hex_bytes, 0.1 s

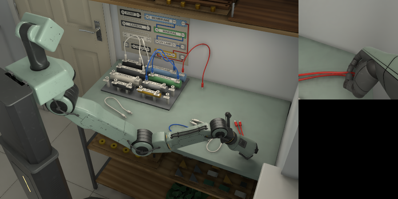R 404 1216 1027, 14 91 38, 89 5 -45, 0, tips 22 48 127, 25 66 129, 8 54 76, -13 51 68. Base. Camera 1249, -3 65 76, 100 4 0

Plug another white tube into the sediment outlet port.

7A780483C800800800FFF800800800800800800800800800800800800800800800
